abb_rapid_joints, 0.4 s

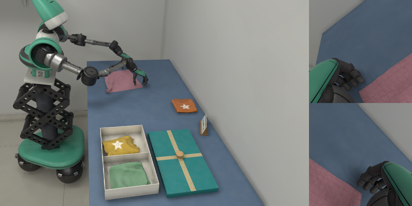R joints 75 25 -67 72 45 -62 34, 675 -81 30, 0 -1 -100, 98 22 0, 50, tips 15 14 125, 21 79 126, 4 80 125, -13 79 122, -28 82 109. L joints 63 44 -58 95 35 -74 55, 614 207 29, 0 0 -100, -98 -17 0, 50, tips 15 -14 125, 21 -79 126, 4 -79 125, -13 -80 122, -27 -82 109. Torso joints 208. Base. Camera 325 -1895 990, 22 82 -52, 97 -22 7
T_ROB_R: MoveAbsJ [74.8,24.5,-67.1,72.0,45.1,-62.0,33.6], vmax, fine, tool0;
T_ROB_R: g_MoveTo 50.4;
T_ROB_R: Set_thumb [15.1,14.1,124.6];
T_ROB_R: Set_index [20.9,79.3,125.8];
T_ROB_R: Set_middle [3.9,79.6,125.0];
T_ROB_R: Set_ring [-12.7,79.5,121.8];
T_ROB_R: Set_little [-27.8,81.9,109.1];
T_ROB_L: MoveAbsJ [63.0,44.0,-57.9,95.4,35.3,-74.2,55.2], vmax, fine, tool0;
T_ROB_L: g_MoveTo 50.3;
T_ROB_L: Set_thumb [15.2,-13.8,124.5];
T_ROB_L: Set_index [20.8,-78.9,125.6];
T_ROB_L: Set_middle [4.1,-79.3,125.0];
T_ROB_L: Set_ring [-12.7,-79.5,122.0];
T_ROB_L: Set_little [-27.3,-81.8,109.3];
Set_torso [208.2];
Set_base [0.0,0.0,0.0];

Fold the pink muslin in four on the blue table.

T_ROB_R: MoveAbsJ [74.2,24.8,-68.2,71.8,44.4,-60.2,34.5], vmax, fine, tool0;
T_ROB_R: g_MoveTo 50.9;
T_ROB_R: Set_thumb [15.0,14.0,124.3];
T_ROB_R: Set_index [20.9,79.5,125.8];
T_ROB_R: Set_middle [3.8,80.1,125.1];
T_ROB_R: Set_ring [-12.7,79.6,121.8];
T_ROB_R: Set_little [-27.8,81.3,109.5];
T_ROB_L: MoveAbsJ [61.9,43.8,-58.4,95.1,34.3,-73.1,55.6], vmax, fine, tool0;
T_ROB_L: Set_thumb [15.3,-13.9,124.5];
T_ROB_L: Set_little [-27.3,-82.0,109.3];
